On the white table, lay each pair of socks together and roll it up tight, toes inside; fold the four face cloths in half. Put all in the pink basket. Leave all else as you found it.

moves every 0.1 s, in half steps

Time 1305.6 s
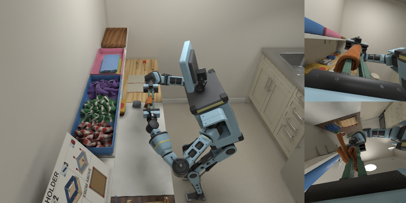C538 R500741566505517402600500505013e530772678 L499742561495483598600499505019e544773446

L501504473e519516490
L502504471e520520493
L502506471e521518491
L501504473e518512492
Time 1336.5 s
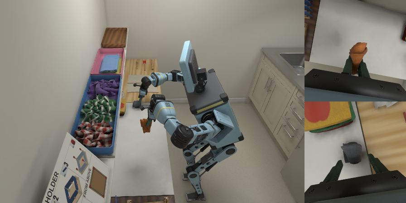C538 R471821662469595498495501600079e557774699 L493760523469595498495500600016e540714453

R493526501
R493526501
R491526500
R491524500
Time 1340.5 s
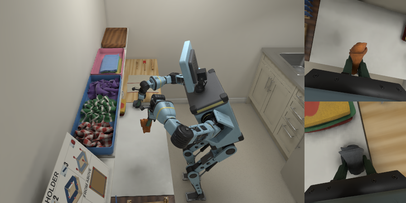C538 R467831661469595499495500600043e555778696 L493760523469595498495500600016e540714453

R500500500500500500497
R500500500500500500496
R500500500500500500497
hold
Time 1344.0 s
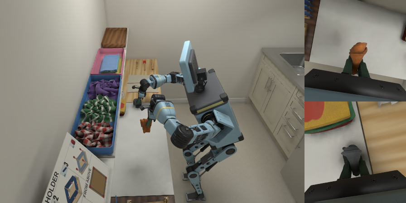C538 R468826662470595498495500600021e555777697 L493760523469595498495500600016e540714453

R508452498
R510454494
R511454492
R511454492
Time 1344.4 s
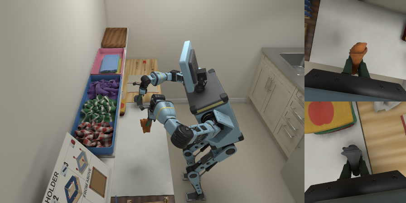C538 R470815661470595499495500600021e555773698 L493760523469595498495500600016e540714453

R511454492
R510454490e497482505
R510456485e494482503
R510458481
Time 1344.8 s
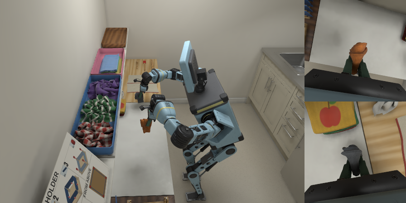C538 R473805658470595499496500600021e554770699 L493760523469595498495500600016e540714453

R511460479
R511462474
R511464472
R509464471
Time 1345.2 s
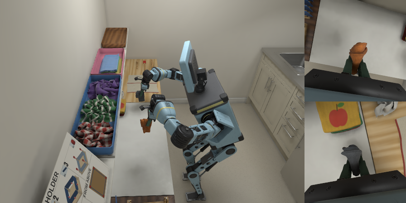C538 R475797653470595499496500600021e552768698 L493760523469595498495500600016e540714453

R509464471
R512464470
R512464470
R511464472
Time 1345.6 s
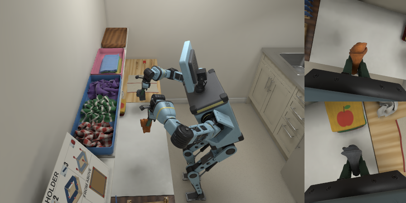C538 R478788646469595499496500600021e548767696 L493760523469595498495500600016e540714453

R510464469
R510464469e480480491
R512466470e482470495
R512466470e482468495
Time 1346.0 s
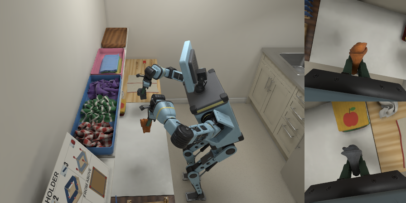C538 R480781640469595499496500600021e543763694 L493760523469595498495500600016e540713453

R511468467e478468490
R510468464e480468491
R511470463e479468489
R511472463e481468490
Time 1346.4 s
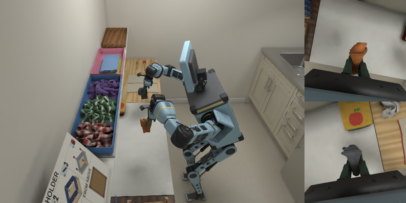C538 R483774632469595499496500600021e539756692 L493760523469595498495500600016e540714453

R511474463e480468487
R510474460e477468483
R510474460498500499500e478464481
R510474460e482460483
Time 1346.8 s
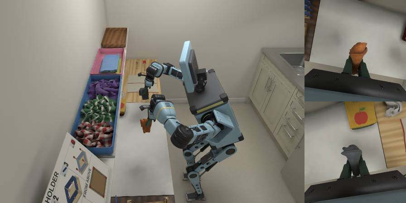C538 R485768623470595499496500600021e534749688 L493760523469595498495500600016e540714453

R510472460e483458484
R512474461e483462482
R511474463e484462480
R509474462e485462481
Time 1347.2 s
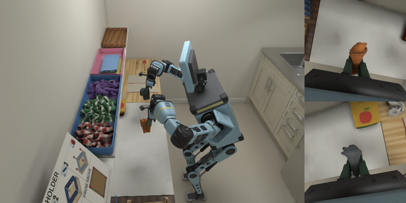C538 R488762615469595499496500600021e530740684 L493760523469595498495500600016e540714453

R507480470e489468483
R507486479e494476490
R503492490
hold
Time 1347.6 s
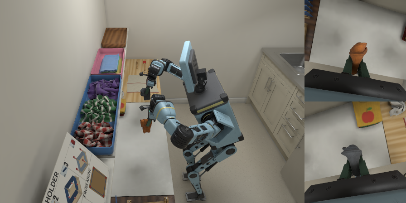C538 R489760611469595499496500600021e529735681 L493760523469595498495500600016e540714453

hold
hold
hold
hold
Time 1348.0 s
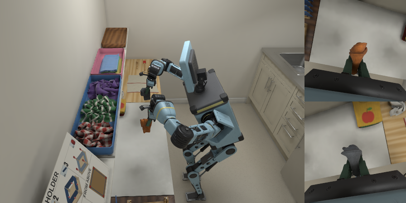C538 R489760611469595499496500600021e529735681 L493760523469595498495500600016e540714453

R500492500e497504496 L500490500e496506498
R500476500e495500493 L500476500e490510497
R500460500e496488491 L500462500501500503500e489504499
R500448500501500503500e498476490 L500450500e492492502
